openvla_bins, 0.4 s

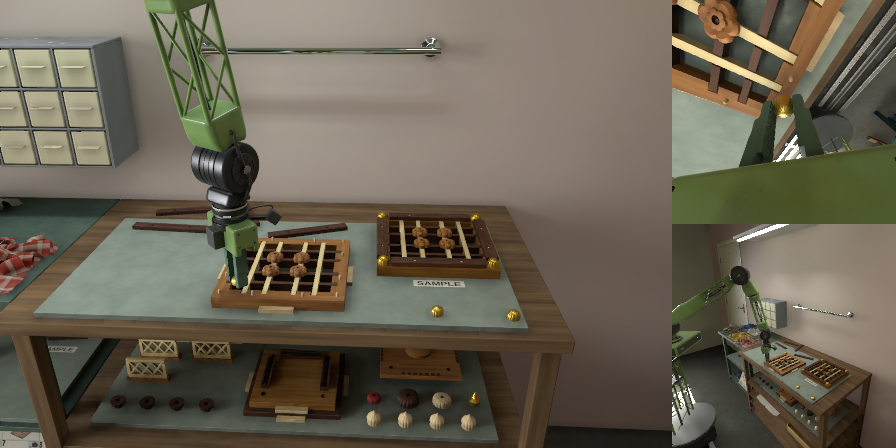R -187 114 1085, 2 90 43, 59 33 -73, 23. Base. Camera 625, -1 -91 -42

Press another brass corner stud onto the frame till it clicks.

101 133 135 128 128 128 0 128 128 128
